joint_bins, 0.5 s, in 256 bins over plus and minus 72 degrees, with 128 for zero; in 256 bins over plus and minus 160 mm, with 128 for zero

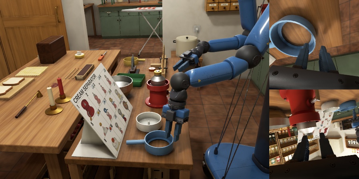R joints -8 -23 114 44 -30 -47, 467 -81 181, 81 47 -35, -50 87 0, 29. L joints 14 27 61 -8 -76 32, 621 381 74, 18 18 -97, -70 71 0, 28. Torso joints 777. Base. Camera 834 1167 664, -9 -90 -42, -99 12 -6

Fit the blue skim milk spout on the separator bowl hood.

128 128 128 128 128 128 78 129 133 109 128 142 129 77 128 128 128 128
